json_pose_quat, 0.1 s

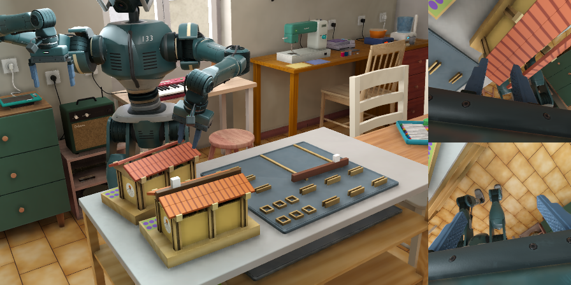R 350 -225 355, 0 0 -100, 0 -100 0, 110. L 545 229 209, -25 -23 -94, -26 -92 30, 37. Base. Camera 1804 352 718, -93 -3 -38, -2 100 -4
{"right": {"position": [0.350, -0.225, 0.355], "rotation": [0.000, -1.000, 0.000, 0.000], "gripper": 0.110}, "left": {"position": [0.545, 0.229, 0.209], "rotation": [0.136, 0.973, -0.151, -0.107], "gripper": 0.037}, "base": [0.000, 0.000, 0.000]}

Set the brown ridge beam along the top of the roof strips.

{"left": {"position": [0.534, 0.260, 0.206], "rotation": [0.117, 0.985, -0.069, -0.109]}}
